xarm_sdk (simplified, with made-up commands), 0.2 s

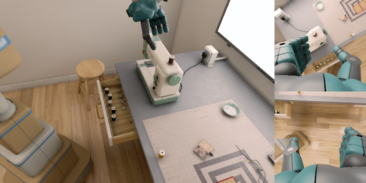R 655 -254 1107, 20 34 -92, 76 -65 -8, 156, tips 0 -96 181, 43 93 184, 14 93 184, -14 93 184, -43 93 184. L 534 552 1209, 42 18 -89, 26 -96 -8, 86, tips 0 61 181, 43 -50 184, 14 -50 184, -14 -50 184, -43 -50 184. Camera 793 -141 1631, -29 61 -74, 88 47 4
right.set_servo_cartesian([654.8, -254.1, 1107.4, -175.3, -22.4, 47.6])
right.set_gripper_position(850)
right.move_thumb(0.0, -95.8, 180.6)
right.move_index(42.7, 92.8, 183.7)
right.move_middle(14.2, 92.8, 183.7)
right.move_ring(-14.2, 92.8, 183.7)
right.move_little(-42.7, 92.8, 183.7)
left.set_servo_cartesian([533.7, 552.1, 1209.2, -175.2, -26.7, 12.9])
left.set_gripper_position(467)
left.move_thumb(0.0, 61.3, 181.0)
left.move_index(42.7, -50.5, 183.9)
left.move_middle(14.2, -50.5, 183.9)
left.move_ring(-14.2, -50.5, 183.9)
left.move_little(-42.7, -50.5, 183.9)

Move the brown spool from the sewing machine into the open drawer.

right.set_servo_cartesian([654.9, -254.0, 1107.1, -175.2, -22.5, 47.6])
left.set_servo_cartesian([568.9, 583.9, 1181.0, -176.3, -29.2, 16.4])
left.set_gripper_position(360)
left.move_thumb(0.0, 51.3, 181.0)
left.move_index(42.7, -38.5, 183.9)
left.move_middle(14.2, -38.5, 183.9)
left.move_ring(-14.2, -38.5, 183.9)
left.move_little(-42.7, -38.5, 183.9)
